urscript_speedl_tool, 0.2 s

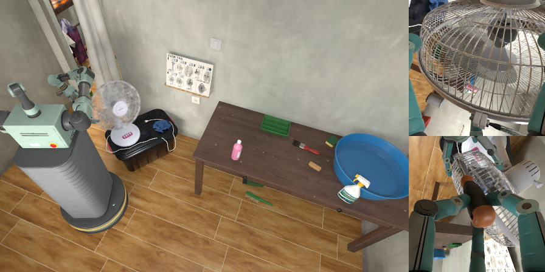R -921 1372 1409, 37 92 14, 28 -25 93, 26, tips 0 -19 145, 20 11 146, -17 12 146. L -863 1590 1428, 86 22 45, -24 -62 75, 142, tips 0 89 142, 72 -42 144, -78 -47 141. Base. Camera 1614, 3 79 62, 100 -4 0

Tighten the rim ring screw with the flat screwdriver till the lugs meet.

speedl(in_tool([0.007, -0.001, 0.000, 0.00, -0.35, 0.85]), a=5) # right
rq_move(235) # right
set_thumb([0.000, 0.000, 0.000]) # right
set_index([0.000, 0.000, 0.000]) # right
set_middle([-0.001, -0.002, -0.005]) # right
speedl(in_tool([0.001, 0.000, -0.001, 0.00, 0.00, 0.00]), a=5) # left
rq_move(0) # left
set_thumb([0.000, 0.000, 0.000]) # left
set_index([0.000, 0.000, 0.000]) # left
set_middle([0.000, 0.000, 0.000]) # left
set_base([0.000, 0.000, 0.00])
